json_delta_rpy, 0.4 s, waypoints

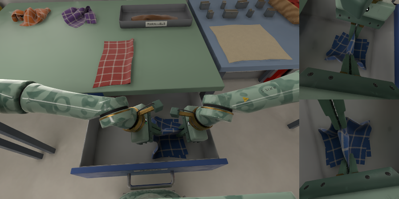R 364 -127 751, 5 30 -95, 100 3 6, 4. L 361 -41 790, 6 -55 -83, -100 -2 -6, 3. Base. Head -3 56. Camera 176 -4 1270, 56 -3 -83, -5 -100 0

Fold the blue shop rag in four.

{"right": {"position": {"x": 14.4, "y": 5.3, "z": 32.9}, "rotation": {"roll": -0.1, "pitch": -6.0, "yaw": 0.0}, "grip": 0.00}, "left": {"position": {"x": 11.7, "y": 5.4, "z": 31.7}, "rotation": {"roll": 0.4, "pitch": -5.5, "yaw": 0.0}, "grip": 0.00}, "base": {"forward": 0.3, "left": 0.0, "turn_left": 0.0}}
